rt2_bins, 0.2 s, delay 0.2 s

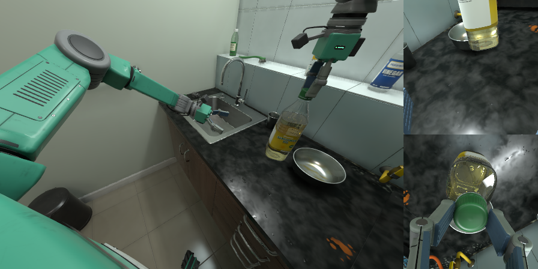R 601 -92 383, 0 0 -100, 99 11 0, 36. L 606 138 197, 10 -96 -26, -99 -11 1, 116. Base. Camera 124 37 538, 70 31 -65, 41 -91 0

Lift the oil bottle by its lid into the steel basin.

0 138 97 126 128 128 128 198 128 128 128 128 128 128 1 128 128 128
